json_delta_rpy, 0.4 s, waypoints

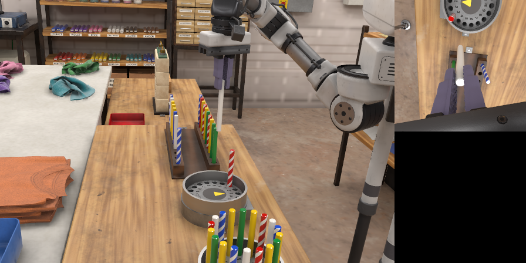R 580 141 293, 0 -1 -100, 78 62 -1, 10. Base. Camera 463 1104 555, 16 -91 -37, -98 -19 4

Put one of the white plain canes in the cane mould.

{"arm": {"position": {"x": -53.6, "y": 52.3, "z": -1.5}, "rotation": {"roll": 0.2, "pitch": 0.3, "yaw": 0.0}, "grip": 0.00}, "base": {"forward": 0.0, "left": -0.1, "turn_left": 0.0}}
